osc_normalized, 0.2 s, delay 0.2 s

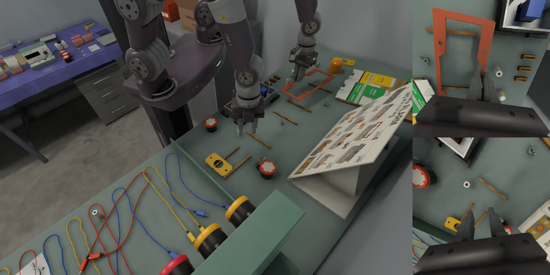R 363 -139 100, 0 0 -100, 90 43 0, 33. L 438 258 66, 1 0 -100, -90 44 0, 8. Base. Camera 534 -581 618, -41 51 -75, 86 49 -13

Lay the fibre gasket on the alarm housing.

[0.000, 0.000, 0.000, 0.000, 0.000, 0.000, 0.31, -0.241, -0.074, 0.167, 0.012, 0.000, 0.052, 0.99, 0.000, 0.000, 0.000]
